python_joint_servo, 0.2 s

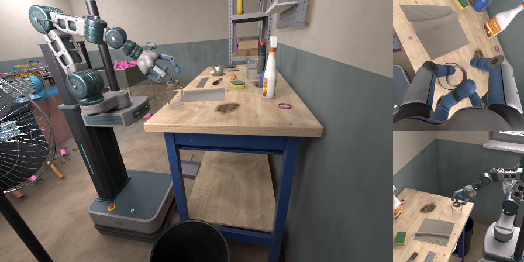R joints 92 -90 -24 139 -22 22 78, 418 -58 1037, 63 33 -70, 46 -89 0, 34, tips 0 -23 156, 48 0 158, 0 29 161, 23 0 105. Torso joints 540. Camera 747 -874 1195, -24 86 -44, 97 23 -8
arm.servo_j([1.604, -1.573, -0.418, 2.421, -0.386, 0.383, 1.354])
arm.gripper.move(0.034)
arm.move_thumb(0.000, -0.023, 0.156)
arm.move_index(0.048, 0.000, 0.158)
arm.move_middle(0.000, 0.029, 0.161)
arm.move_ring(0.023, 0.000, 0.105)
torso.move(0.540)

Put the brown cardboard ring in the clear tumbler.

arm.servo_j([1.643, -1.625, -0.365, 2.442, -0.368, 0.311, 1.330])
arm.gripper.move(0.019)
arm.move_thumb(0.000, -0.015, 0.153)
arm.move_middle(0.000, 0.016, 0.156)
